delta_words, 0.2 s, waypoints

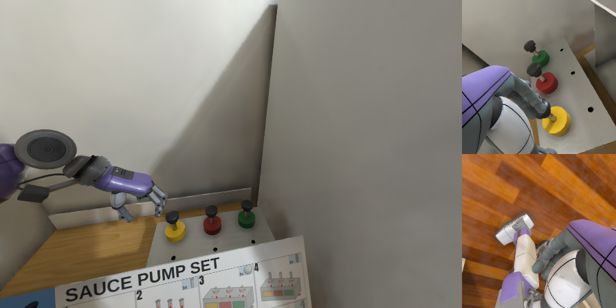R 187 860 -250, -28 50 82, -23 79 -57, 30, tips 15 25 124, 21 69 125, 4 69 126, -12 70 122. L -220 311 281, 0 100 4, -93 1 -36, 48, tips 15 -15 124, 24 -78 126, 6 -78 125, -10 -40 65. Base. Camera 1331, 0 45 89, 100 0 0

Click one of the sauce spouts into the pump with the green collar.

R right 0 open 1t500500500i500500500r500500500 L left 47 down 22 near 23 tipaway 1 cw 4 tipleft 1 open 1t500500500i500500500m500500500r500500501 B500500500
